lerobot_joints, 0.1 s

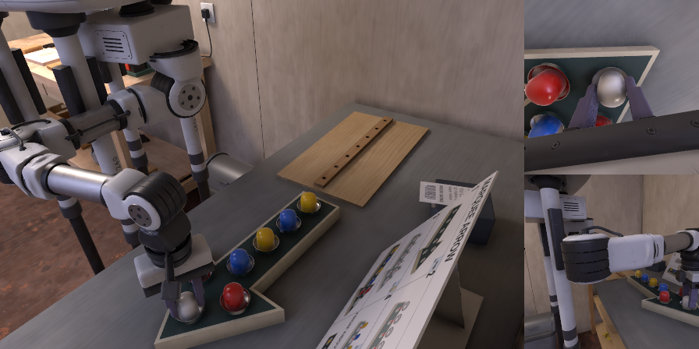R joints 113 89 -87 115 -90 92 -141, 494 -372 64, 0 -1 -100, -60 -80 0, 36. Torso joints 612. Base. Camera 831 -654 597, -42 72 -56, 89 46 -7
{"j1.pos": 112.9, "j2.pos": 89.3, "j3.pos": -87.3, "j4.pos": 114.6, "j5.pos": -89.9, "j6.pos": 92.5, "j7.pos": -141.2, "grip.pos": 33, "t1.pos": 612.1, "forward.pos": 0.0, "left.pos": 0.0, "turn_left.pos": 0.0}

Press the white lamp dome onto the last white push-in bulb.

{"j1.pos": 112.7, "j2.pos": 89.5, "j3.pos": -87.0, "j4.pos": 114.4, "j5.pos": -89.3, "j6.pos": 92.8, "j7.pos": -141.3, "grip.pos": 52, "t1.pos": 612.4, "forward.pos": 0.0, "left.pos": 0.0, "turn_left.pos": 0.0}
